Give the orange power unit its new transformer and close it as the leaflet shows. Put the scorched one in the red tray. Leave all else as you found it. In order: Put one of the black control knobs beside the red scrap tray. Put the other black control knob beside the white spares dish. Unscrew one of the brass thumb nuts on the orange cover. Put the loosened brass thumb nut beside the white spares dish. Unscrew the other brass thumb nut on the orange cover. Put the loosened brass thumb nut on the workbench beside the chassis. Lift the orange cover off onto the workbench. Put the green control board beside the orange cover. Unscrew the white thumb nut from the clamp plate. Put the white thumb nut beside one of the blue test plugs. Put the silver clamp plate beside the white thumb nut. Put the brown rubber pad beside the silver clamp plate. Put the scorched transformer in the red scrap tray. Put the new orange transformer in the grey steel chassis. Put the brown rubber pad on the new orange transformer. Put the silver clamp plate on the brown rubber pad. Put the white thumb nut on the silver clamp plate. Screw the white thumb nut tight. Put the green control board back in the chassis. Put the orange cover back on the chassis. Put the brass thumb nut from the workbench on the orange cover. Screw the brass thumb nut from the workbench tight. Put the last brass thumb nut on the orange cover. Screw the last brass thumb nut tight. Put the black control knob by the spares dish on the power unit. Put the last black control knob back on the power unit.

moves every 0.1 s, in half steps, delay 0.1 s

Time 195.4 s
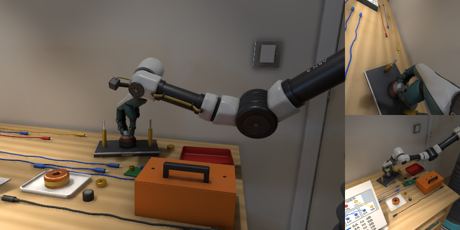C514 R463566457500600500436500577016t508531624i524561625m506563625r490543556l478542551e552537408

R504494501500450500500t508523492i497489496m500487495
R504494501500420500500t507522492i497490496m500488495
R504494499500404500500t506522493m500489496
R502494500500402500500t504521493m500490496
R502494498500404500500
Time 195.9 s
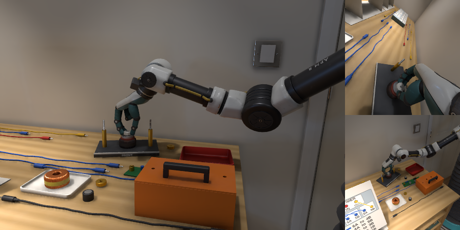C514 R463566457500600500406500534018t514530624i524563625m506563625r490543556l478542551e558535417

R502494498500410502500t501520494m500491497
R502494498500422502500
R502494498498434500500i498489497
R502494498498442500500
R501494496500460500500
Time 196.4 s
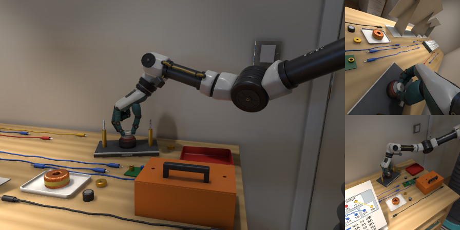C514 R463566457500600500405500469018t514529625i524563626m506562625r490543556l478542551e552523422

hold
hold
hold
R504494497500502500500t501516495i498491497m500494498
R504494497500508500500t500506499i499497499m500498499
R504496497500528500500t500499500i500501500m500501500
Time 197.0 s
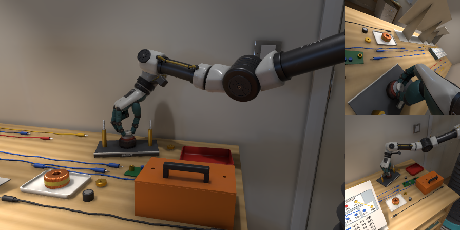C514 R463565457500600501409500458018t514529625i524563626m506562626r490543556l478542551e546516420

R504496497500548500500t500497500i500503500m500503500
R506496497500562500500t500496500i500505500m500505500
R506496497500574502500t501496500i500506500m500506500r500499502l500499501
R503496495500586502500t501499500i500503500m500504500r500498506l501498505
R501498494498596502500m500501500r500499504l501499504
